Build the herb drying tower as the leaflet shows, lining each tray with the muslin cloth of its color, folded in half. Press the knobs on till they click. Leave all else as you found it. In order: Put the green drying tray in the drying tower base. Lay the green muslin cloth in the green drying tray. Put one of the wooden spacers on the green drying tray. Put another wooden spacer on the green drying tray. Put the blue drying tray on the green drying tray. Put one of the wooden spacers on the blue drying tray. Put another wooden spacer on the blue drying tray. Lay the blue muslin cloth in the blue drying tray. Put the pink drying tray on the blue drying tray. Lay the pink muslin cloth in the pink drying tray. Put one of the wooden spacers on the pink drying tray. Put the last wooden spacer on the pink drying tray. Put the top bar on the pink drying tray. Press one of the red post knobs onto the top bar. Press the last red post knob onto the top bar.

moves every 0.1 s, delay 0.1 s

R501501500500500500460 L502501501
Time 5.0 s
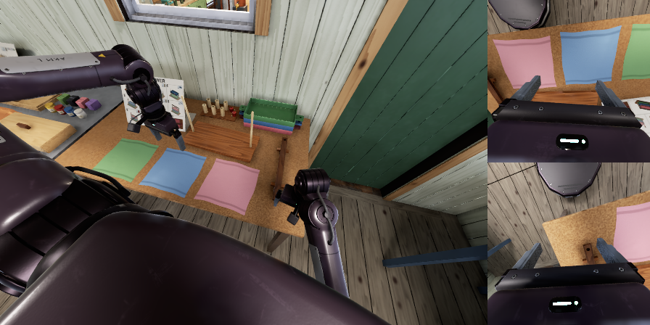C555 R544649299500600500410500544110e554628217 L429622357500600500410500544110e392532298 E527554

R503501500500501500460
R505501499500503501460
R508502498500507502500e493500496
R512502497499510502500e487500494
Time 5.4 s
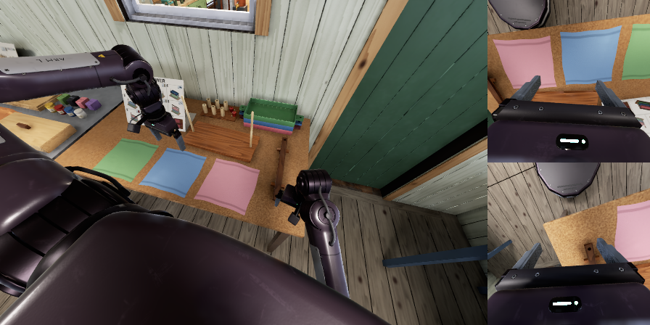C555 R545649299500600500411500546110e554628216 L429622357500600500410500544110e392532298 E527554

R510502496499508501460e489500495
R505502499500503500460
R503502500500501500466
L502500502
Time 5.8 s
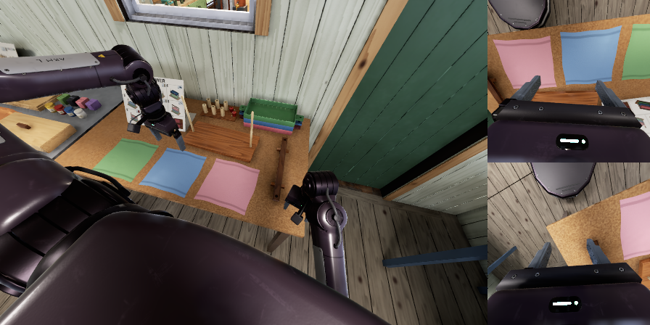C555 R548650298498600500417498555070e549628215 L429622357500600500410500544110e392532298 E527554

hold
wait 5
R502501501
R502502501
R502502501
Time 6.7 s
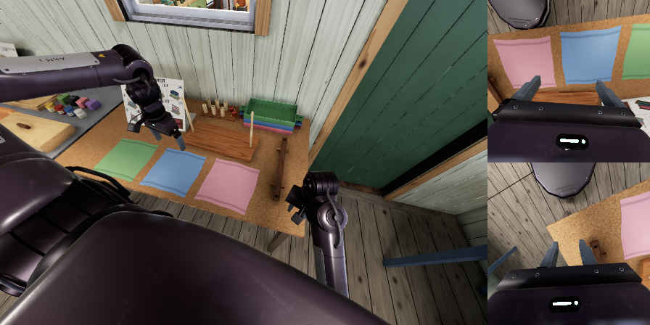C555 R548650298498600500417498556040e549628215 L429622357500600500410500544110e392532298 E527554

hold
hold
hold
R503501500500502501500
R506502499500504501500
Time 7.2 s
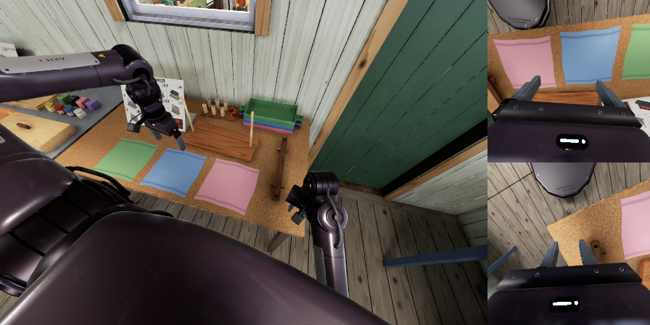C555 R548650298498600500417498556040e550628215 L429622357500600500410500544110e392532298 E527554

R510503497499507501500
R513503496499511502500
R516504495499514503500
R518504495499516503500
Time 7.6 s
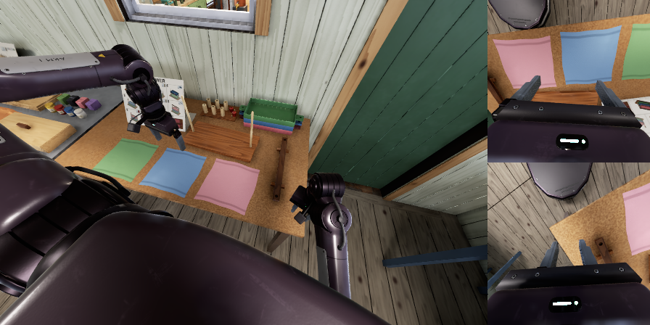C555 R552651296496600499424497565040e549628213 L429622357500600500410500544110e392532298 E527554

R519504494499516503500
R519505494499516503500
R519505494499517503500
R520504495499517503500
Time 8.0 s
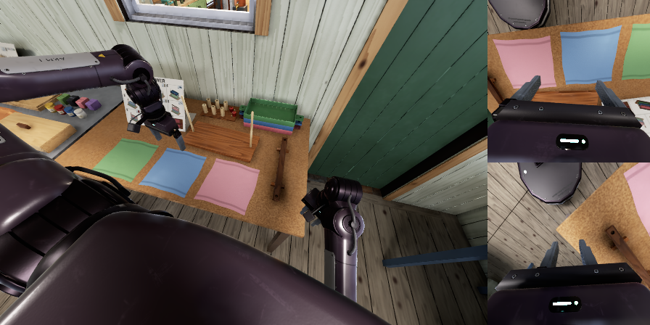C555 R559652294491600499442495581040e548628212 L429622357500600500410500544110e392532298 E527554

R520504495499517503500
R519505494499517503500
R519505494499517502500
R520505495499517502500
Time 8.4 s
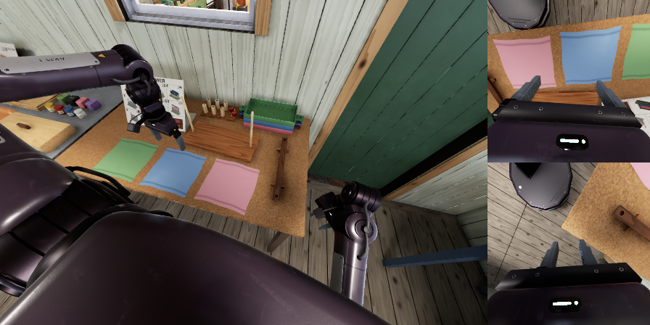C555 R567654291486599501466494594040e547628211 L428622357500600500410500544110e392532298 E527554

R520505495499516503500
R519505495499516503500
R519504495499517503500
R519504495499517503500
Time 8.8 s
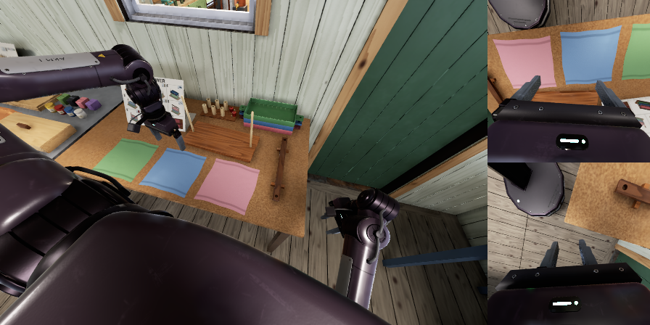C555 R576655288482598504491495599040e546628211 L428622357500600500410500544110e392532298 E527554

R520505494498517503500
R520505494498517503500
R520504495499517503500
R519504495499516503500
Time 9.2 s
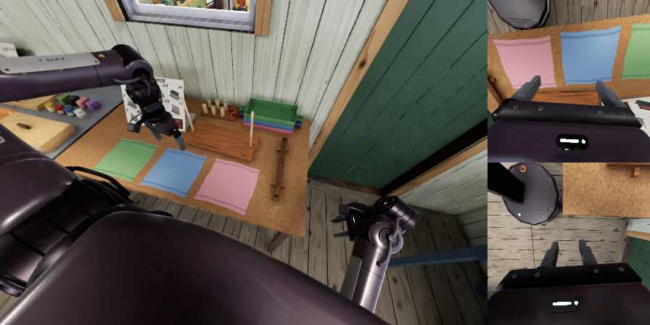C555 R584657286479597507518497598040e547628212 L428622357500600500410500544110e392532298 E527554

R517504496499514502500
R515504497499512502500
R511503497499509501500
R507503498500505501500
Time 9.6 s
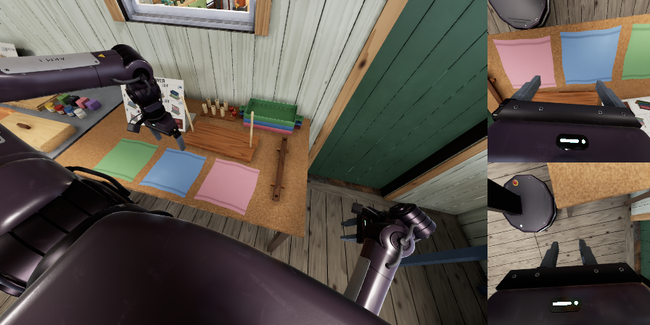C555 R591658284477597511539499592040e547628214 L428622357500600500410500544110e392532298 E527554

hold
R502501501500501500500
R501501501
hold
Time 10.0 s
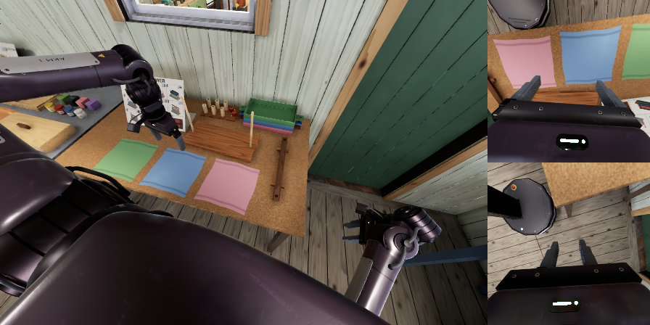C555 R592658283477597512544500590040e547628215 L428622357500600500410500544110e392532298 E527554

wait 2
L502501501
L505504502501501500500
L509509504502502499500
L513515505503504497500
